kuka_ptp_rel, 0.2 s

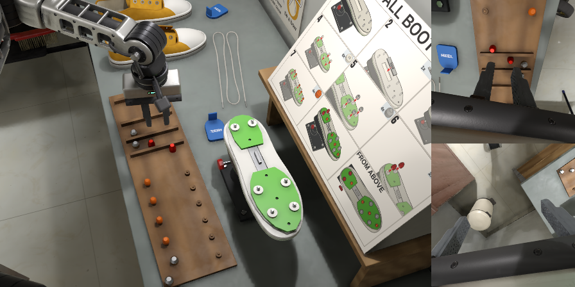R joints 127 34 -89 111 -53 99 -100, 321 -98 355, 0 0 -100, 0 100 0, 110. L joints 71 101 -76 118 -89 84 -61, 296 454 130, 0 0 -100, -98 -21 0, 26. Torso joints 357. Base. Camera 474 -176 873, -5 61 -79, 100 9 0

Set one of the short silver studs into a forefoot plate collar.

L: PTP_REL {A1 -0.43, A2 6.35, A3 -6.99, A4 3.77, A5 -2.28, A6 -7.10, A7 4.43}
